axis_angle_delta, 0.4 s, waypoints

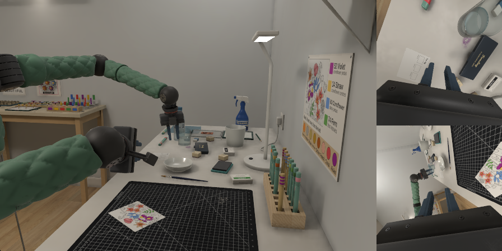R 711 -8 205, -2 94 -34, 1 -34 -94, 28. L 671 604 83, 7 14 -99, 93 35 11, 27. Base. Camera 997 -750 457, -18 96 -22, 98 19 0

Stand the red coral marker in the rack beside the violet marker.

right position: 0.0 0.0 0.0
left position: -9.9 12.5 -2.8; rotation: 0.73 0.34 -0.59 28.8
base: 0.0 0.0 0.0
